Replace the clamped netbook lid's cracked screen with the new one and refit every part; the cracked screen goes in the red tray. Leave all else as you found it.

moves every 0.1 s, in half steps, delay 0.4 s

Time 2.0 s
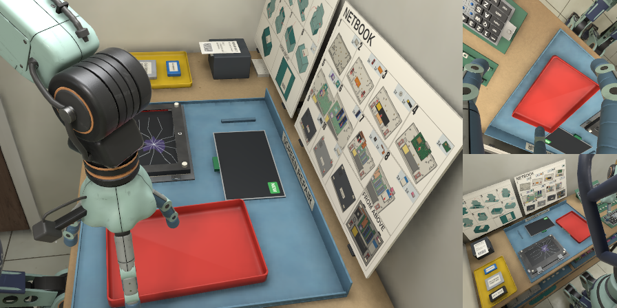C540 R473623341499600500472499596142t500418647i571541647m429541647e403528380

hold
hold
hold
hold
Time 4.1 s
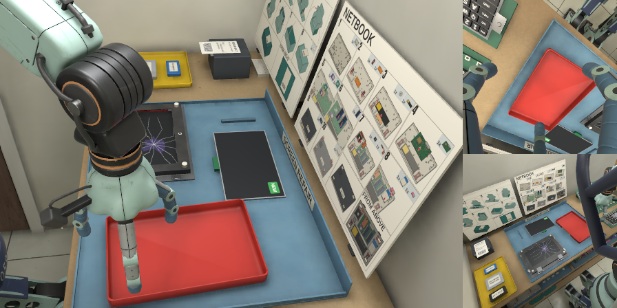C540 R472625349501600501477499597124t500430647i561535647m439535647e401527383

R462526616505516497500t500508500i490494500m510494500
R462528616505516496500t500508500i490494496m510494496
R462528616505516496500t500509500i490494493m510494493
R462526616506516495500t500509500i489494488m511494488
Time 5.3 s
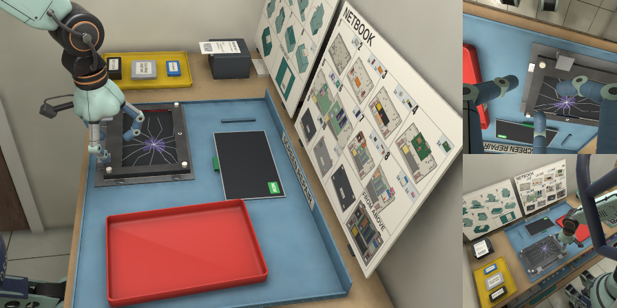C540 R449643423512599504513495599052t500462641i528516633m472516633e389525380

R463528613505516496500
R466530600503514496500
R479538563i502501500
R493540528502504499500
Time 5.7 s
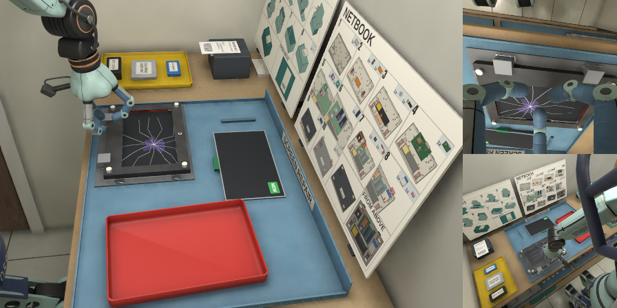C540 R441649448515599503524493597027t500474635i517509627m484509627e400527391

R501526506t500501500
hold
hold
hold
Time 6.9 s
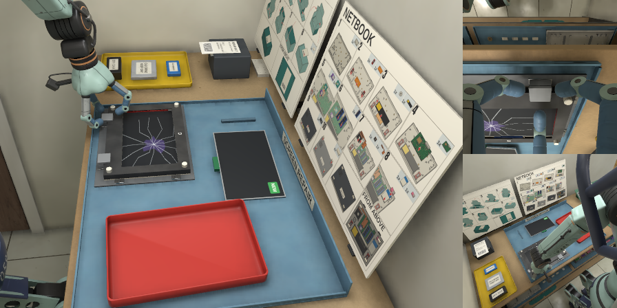C540 R436659467519598503534491594044t500470633i526515632m474515633e406533409

R500518500
R500518500t500505500m505497500
R500510500t500504500i496498500m505498500
Rt500498499i500501500m505498500
hold
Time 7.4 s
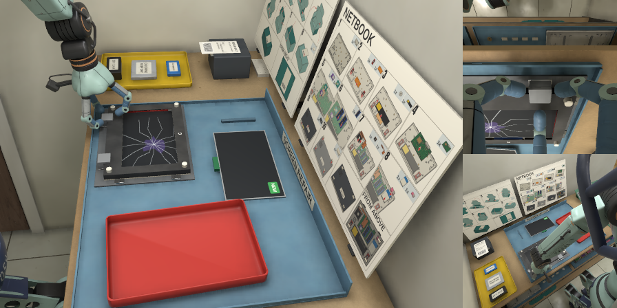C540 R435660467519598503534490594040t500473633i524514632m476514633e407534410

R500506500i501500500m504498500
Rm504498500
hold
R499504498499500503500m504498501
R499502498498500510500t500505498i493496496m506497497
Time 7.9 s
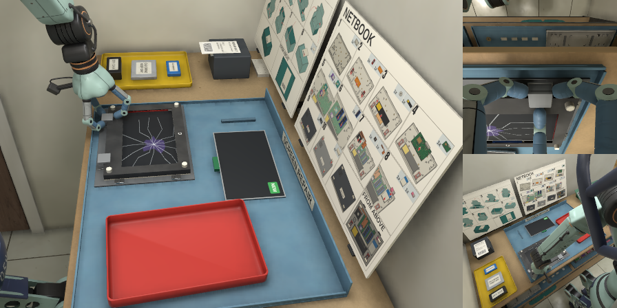C540 R436661467519598503534490594035t500475633i522513633m479512632e407534411

R500502500497500517500t500515492i481489487m517490488
R502502499496500520500t500522486i472484476m525485477
R502500499497500521500t500523485i471482473m525485477
R502498499496500520500t500522486i473482476m523487481
R500498500497500517500t500522485i474481475
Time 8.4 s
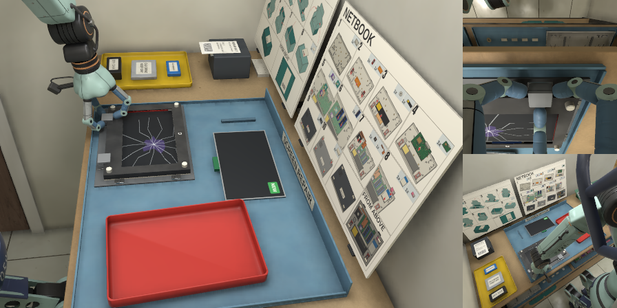C540 R436661467517599503534492594033t500474632i522513632m482511632e408535411

R500498500498500514500t500523482i473480472m523487480
R500498500497500512500m518490486
R499498498498500510500m517491488
R499498498499500507500t500523481i474479472m516491490
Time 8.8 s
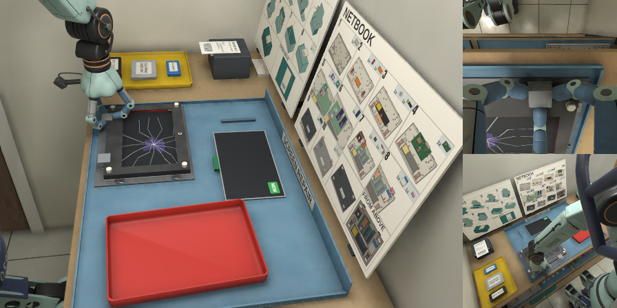C540 R436661467502600500535499594028t500476633i520514632m485509629e411536412

R498498501
R498498501500502500500t500523480i474478471m515492491
hold
Ri474477470m515493492
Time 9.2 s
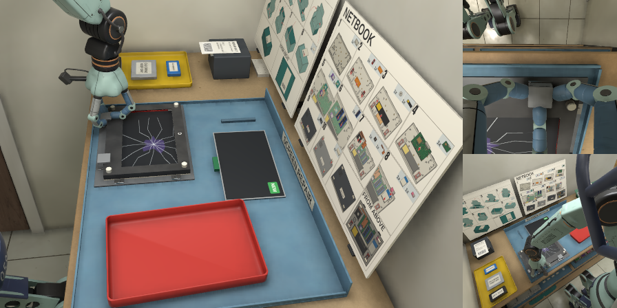C540 R436661467492600498534504594024t500477633i519515632m489506626e413538414

Rt500519487i477484479m511494495
Rt500507496i492492495m504498499
Rt500499500i501500500m499500500
Rt500496500i503502500m498501500
R497500499t500495499i505503499m496502500
Rt500491499i509504501m488507504
Rt500495499i505501500m485509506
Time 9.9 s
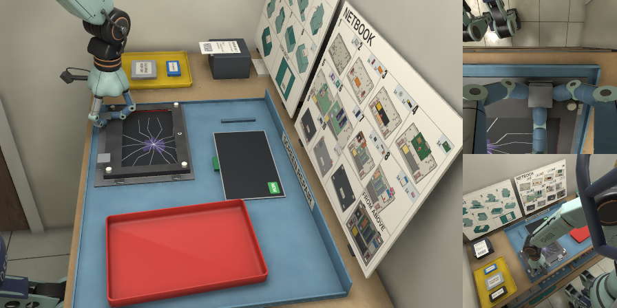C540 R436661467489599498534506594023t500477633i519515633m490506626e414538414

Rt500499500i501498500m487508506
Rm492505505
Rm493504505
Ri500499500m493504505
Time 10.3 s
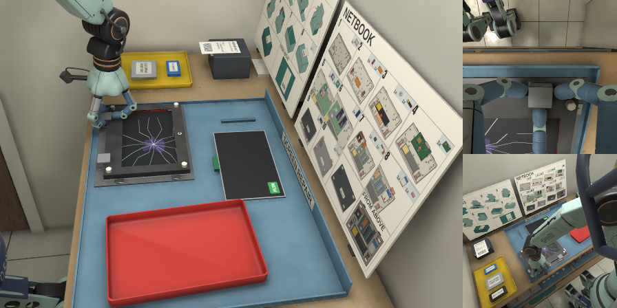C540 R435661467489599498534505594035t500471633i524517633m485508627e414538414

R500502500502500490500m492505506
R498502501504500480500
R496502500504500476500m492505506
R495504503504500476500
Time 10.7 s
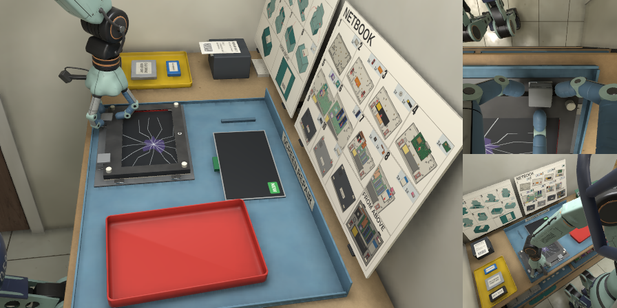C540 R435661467490599498535505594041t500470633i525515633m477513630e413538414

hold
hold
Rm496504502
R500502500m497504502
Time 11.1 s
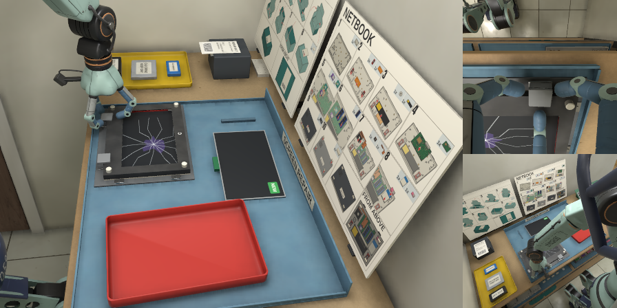C540 R435660467502600500535499594044t500470633i526515633m474515633e410536412

Rt500506500i495497500m500501500
Rm503499499
R502502499t500506500
Rt500504500i495497500m503498499
R500500500t500498499i500500499m504497499
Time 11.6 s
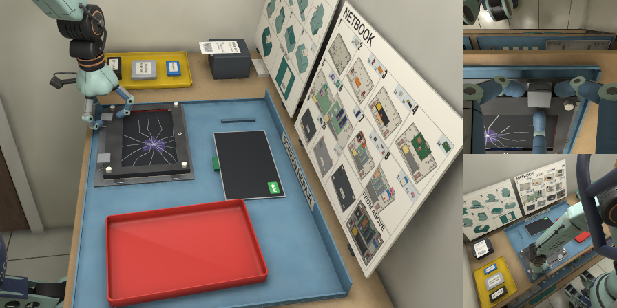C540 R435661467508600501535496594045t500470633i526515633m472515634e409535411

Ri500500499m505497499
Rm505497500
Rm505498500
Rm504498500
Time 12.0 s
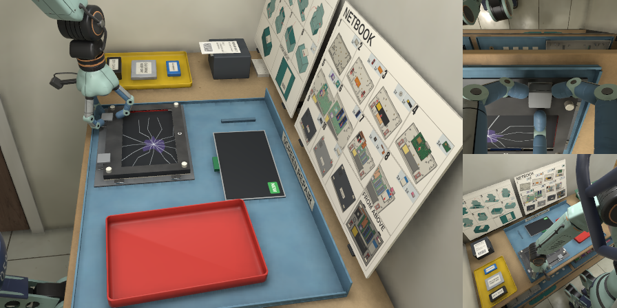C540 R435661467508600501535496594037t500476633i522513633m474515633e409535411

R500496500t500500501m505497500
R500490500m505497500
R500488500t500505498i494496496m506497496
R500486500t500509496i488493493m510494492
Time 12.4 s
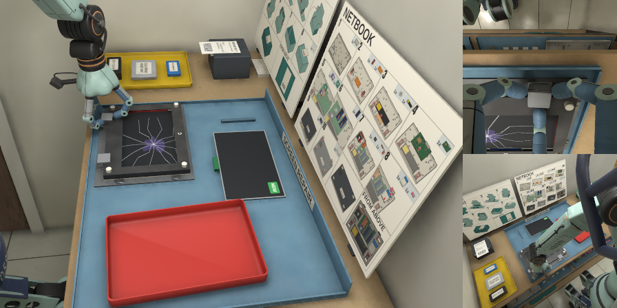C540 R435661467508600501535496594035t500473632i522513633m479512633e409535411

R500484500t500513493i483490489m515491487
R502482499t500510495i488492493m508495494
R507480492499502498500i491491494m503498499
R520476482499504498500t500510494i493489494m498501504
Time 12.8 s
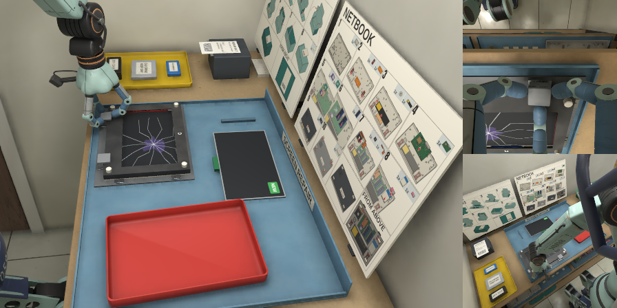C540 R435659467508600501535496594030t500474632i521512632m484509633e408534410

R545484459500510500500t500510493i493488493
R567494437500516500500
R580500426501520497500t500508495i496488495m501499498
R581500424501520497500t500507496i498489496m500500498
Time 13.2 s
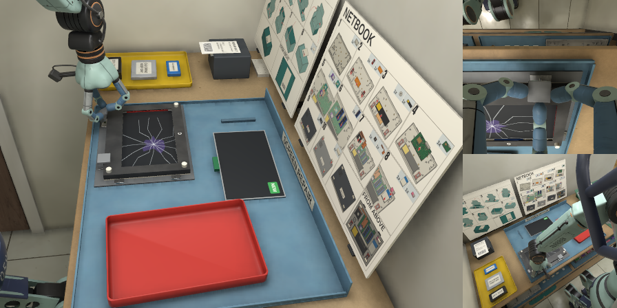C540 R435656467508600501535496594022t500475633i517514631m491505626e407533408

R582500421499520498500t500508495i496487495m502499497
R580500422498520496500t500509494i494486494m503499498
R581500424498520496500t500511493i492486492m504498497
R583500423496520497500t500512492i490485490m505497497
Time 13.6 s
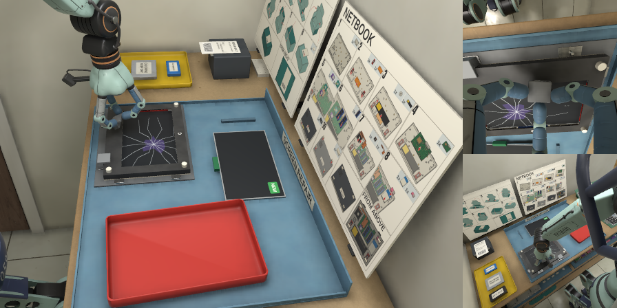C540 R448653455509600501545495589024t500475632i517515631m490506629e408532401

R585502422497520499500t500513491i488484488m505497496
R582502421499520498500m505497497
R580500422498520496500m504498498
R579502424498520496500t500513492i489483489
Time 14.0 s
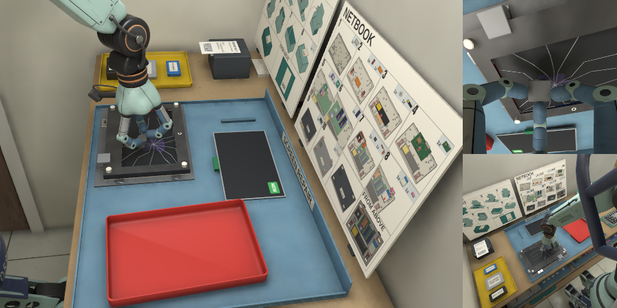C540 R463653440510600500556494583023t500475632i518514632m492505626e411532397

R572520432498518496500
R560538445499514498500
R535544468497508499500
R512540488497504499500t500514491i491482490
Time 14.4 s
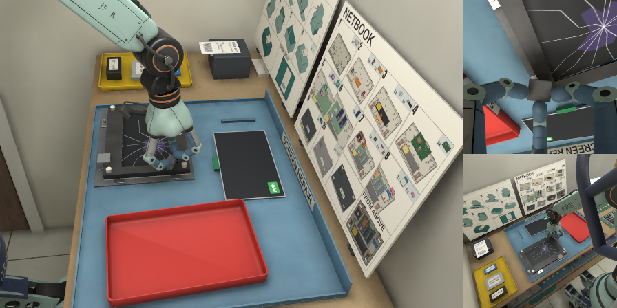C540 R483653421510599498569494572018t500475632i517515631m496502623e417534395

R502522499t500513492i494483492m498501502
Rt500512493i493481491m499500501
Rt500512493i492481490m500500499
hold
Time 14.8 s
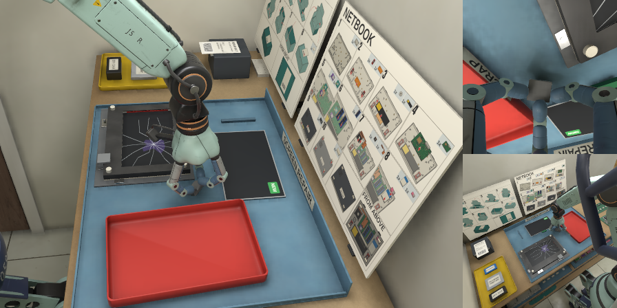C540 R496660409510599496576495564018t500475632i516515631m497502624e427539394

Rt500509495i492487492m501500499
Rt500503498i497495498m500500501
R497502504t500499500i501500500m498501501
Rt500496500i503501500m496502501
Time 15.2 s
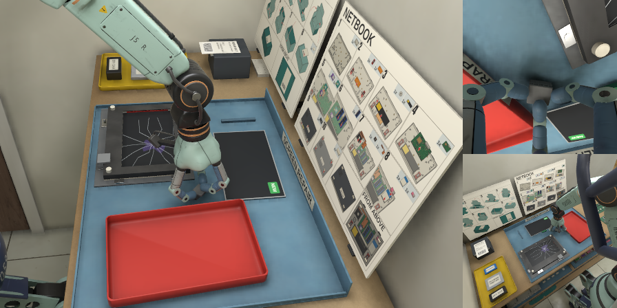C540 R496662409511599495577494564018t500476632i516515631m496502624e429540394

Rt500494500i506502500m495503501
Rt500491500i511503502m484509505
R500496500t500497501i507500502m483510507
R500480500i505498501m485508506
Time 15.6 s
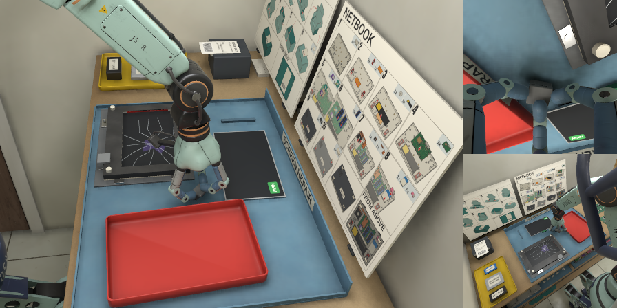C540 R496662409511599495577495564018t500476631i515516631m496502624e429540394

R493464503502498499500t500502501m491505504
R462460514501490497500
R428468526499480498500
R405482534498474496500
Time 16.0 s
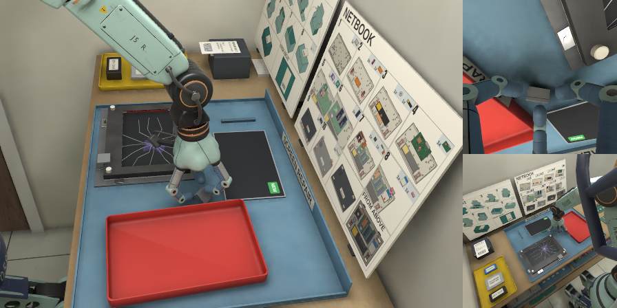C540 R496662409511599495577494564038t500468632i524517632m484510628e428540394

R396494537498472496500
R392500538499470498500
R395500539499470498500
R395500539501472497500
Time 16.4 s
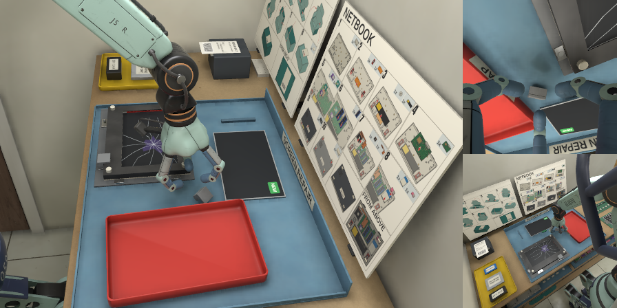C540 R491655411513599496573493568044t500470633i526515632m475514632e419534393

R395500539502472499500
R399502535502472499500
R413508531502476499500
R445522520500484500500
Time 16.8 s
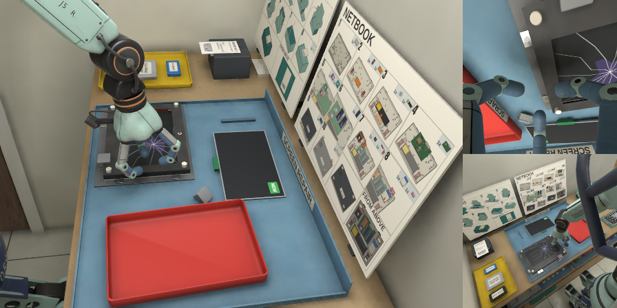C540 R465654420517599498554492584044t500470633i526515632m475514632e405528390

R478534510
R497526504
hold
hold
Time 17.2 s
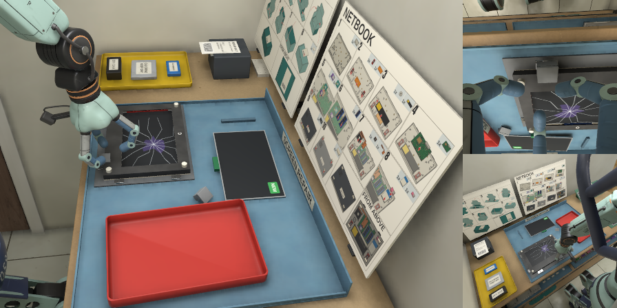C540 R444654428519598503536490593044t500470633i526515632m475514632e396526385

hold
R500508500t500503500i496497500m504498500
R500518500
R500516500t500503500
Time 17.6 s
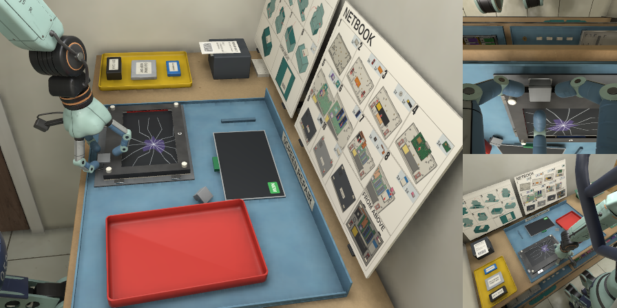C540 R442659429519598503534491594044t500470633i526515632m475514632e399527388

R500510500t500505500i496498500m504498500
Ri501500500m504498500
Rt500504500m504498501
Rt500498500
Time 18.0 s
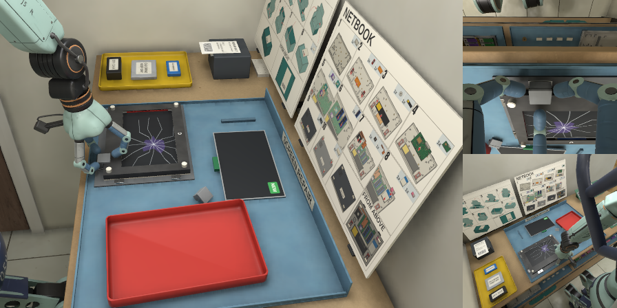C540 R442661429519598503534491594039t500472633i523513632m477513632e400527389

Rm504498501
Rm504497500
R499504498499500503500
R501502497498500510500m504498500
R501502497497500517500t500506498i494497497m506497497
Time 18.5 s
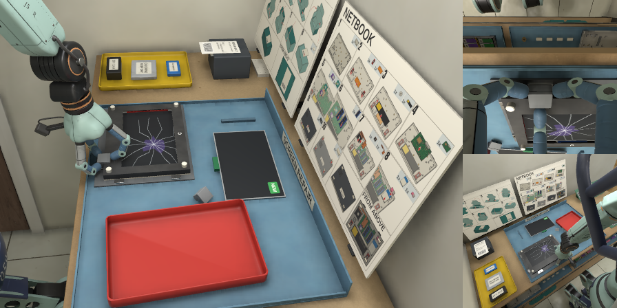C540 R442661429519598503534490594034t500475633i523513632m480512632e401527390

R502500499496500520500t500515492i481490488m517490488
R500500500497500521500t500522486i472484477m525485477
R500498500496500520500t500523484i471482473m526484475
R499498498497500517500i473482474m525485476
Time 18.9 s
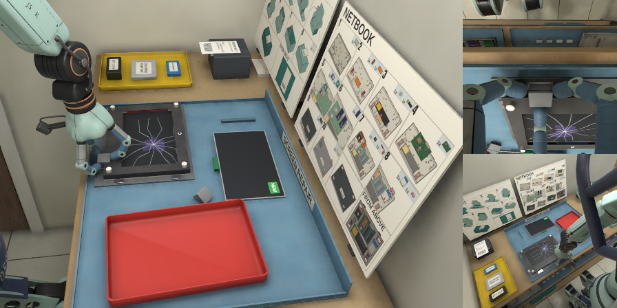C540 R442661429515599502534493594034t500473633i524513633m482511632e401527390

R499498498496500515500t500523483i473481474m525485477
R497498499498500514500t500523482
R497498499499500512500i474479473m518490485
R497500499499502507500t500522482m515492491
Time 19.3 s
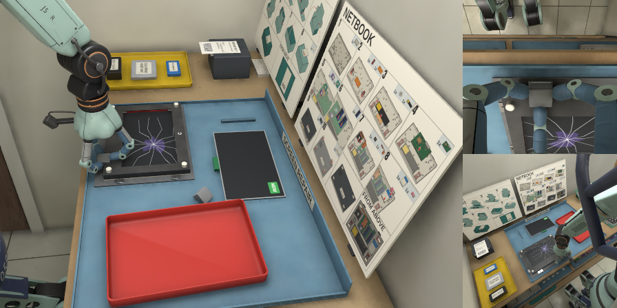C540 R442661429502600500535499594028t500476633i520514632m485509630e405529393

R496500500500502504500t500522483i473481473m516491487
hold
hold
hold
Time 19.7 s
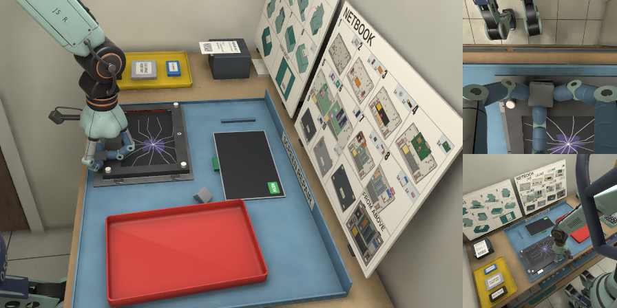C540 R442661429491600499534504594022t500478633i520515632m492504624e408530394

Rt500512492i485488489m509495494
Rt500500499i500499500m501500500
R496502500t500498500i502501500m499501500
R496502500499500498500t500496500i504502500m497502501
Rt500490500i509504502m489507504
Rt500492500i509502503m484509507
Rt500496500i505499500m482510507
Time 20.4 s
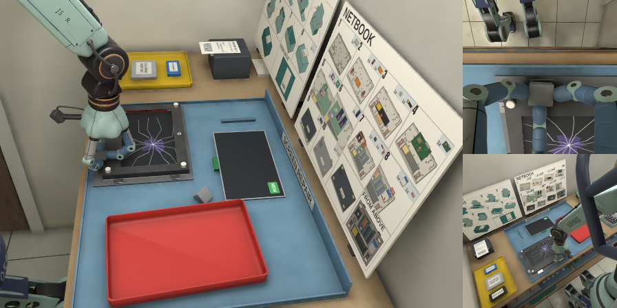C540 R442661429489599499534505594022t500477633i519516632m492504624e408530395

Rt500501500i499497499m491505505
Ri498497498m494504504
Rm495503504
Rm495503505
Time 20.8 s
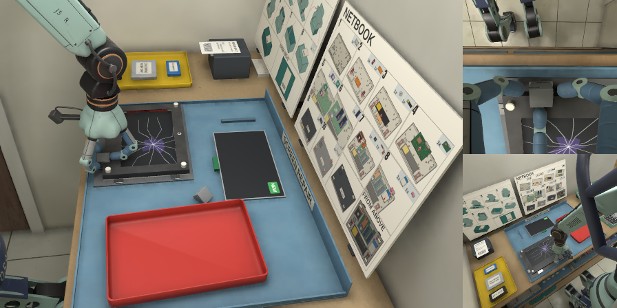C540 R441661429489599498534505594042t500469633i527519635m480511629e408530395

Rm494504505
Rm493504505
Rm493505505
R500502500500500496500m492505505
R498502501502500486500m492505506
R496502502505500478500m491505505
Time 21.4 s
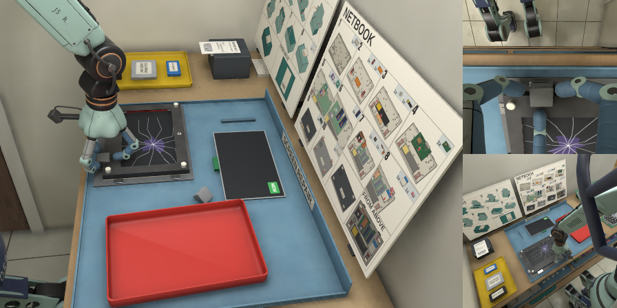C540 R441660429490599498534505594042t500470633i526515633m477513631e408530394

R494502501504500476500
R496502502504500480500
hold
Rm498502501
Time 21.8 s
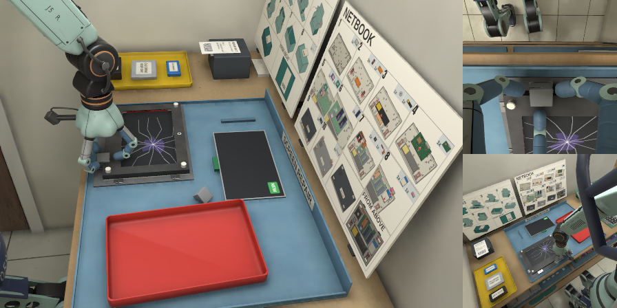C540 R441660429495600499534503594043t500470633i526515633m475514632e406529393

Rm499501501
Rm501500500
Rt500507499i496497500m504498498
Rt500507500
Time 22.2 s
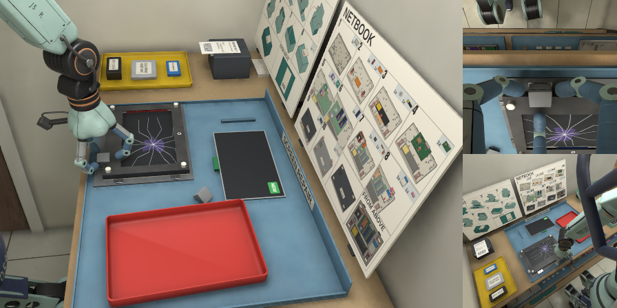C540 R441660429509600501534496594047t500470633i526515633m470517635e402528391

Rt500507500i496497500m504498498
R500500500500502500500t500501500i496497500m503498499
Rt500499500i500500499m505497500
Ri500500499
Rm505497500
Rm505497499
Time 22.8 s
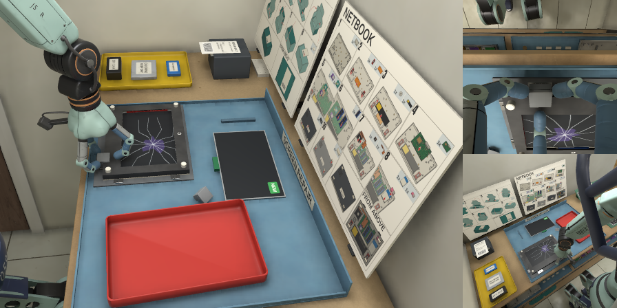C540 R441661429508600501534496594038t500476633i523513633m474515633e402528391

R500498500m505497499
R500494500m505497499
R500490500t500500499m504497500
R500486500t500504498i495497498m504498498
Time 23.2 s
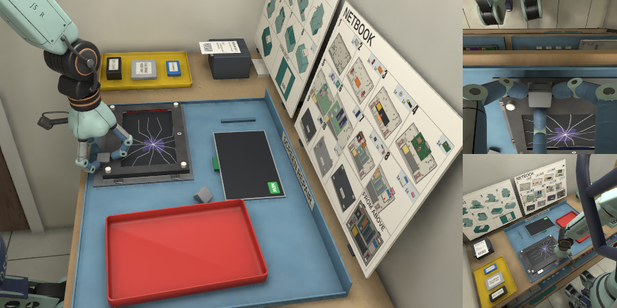C540 R441661429509600501535496594035t500475633i523513632m478513633e402528391

R500484500t500506497i492495496m506496495
R500484500t500508496i489494495m508495494
R507482497t500508496i490494495m509495494
R517478490t500501502i499500503m500500504
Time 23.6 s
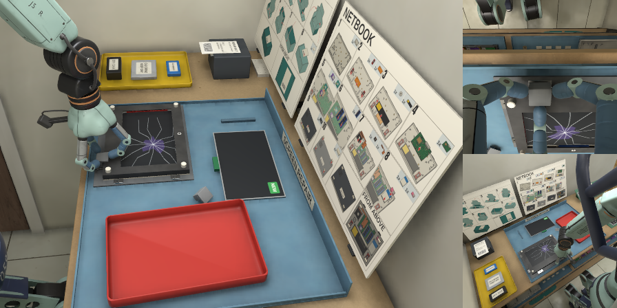C540 R441659429509600501535496594031t500475633i523513632m483510632e401527390

R540480477t500500504i501500505m499501506
R569490458t500501504i501500505m499501506
R592498447499500498500t500504502i498499502m502499502
R601500443t500505500i496498500m504498500
